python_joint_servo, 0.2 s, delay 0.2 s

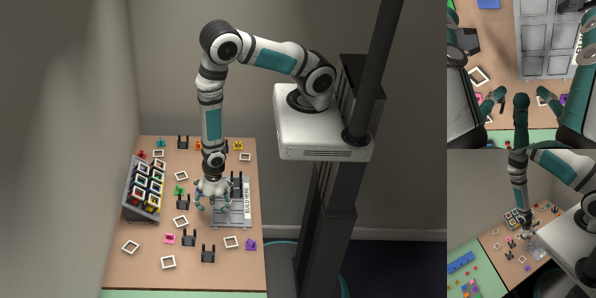R joints -21 57 127 3 -3 -105, 370 122 932, 0 -1 -100, -55 84 0, 101, tips 0 -119 127, 111 -36 129, 22 30 146, 12 -17 93, -35 -12 146. Torso joints 961. Base. Camera 360 1300 2219, -1 -76 -65, -100 0 3
arm.servo_j([-0.374, 0.986, 2.212, 0.060, -0.055, -1.839])
arm.gripper.move(0.101)
arm.move_thumb(0.000, -0.119, 0.127)
arm.move_index(0.111, -0.036, 0.129)
arm.move_middle(0.022, 0.030, 0.146)
arm.move_ring(0.012, -0.017, 0.093)
arm.move_little(-0.035, -0.012, 0.146)
torso.move(0.961)
base.move(0.000, 0.000, 0.000)

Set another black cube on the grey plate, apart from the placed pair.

arm.servo_j([-0.472, 1.004, 2.045, -0.081, 0.092, -1.575])
arm.move_middle(0.022, 0.029, 0.147)
arm.move_little(-0.035, -0.012, 0.147)
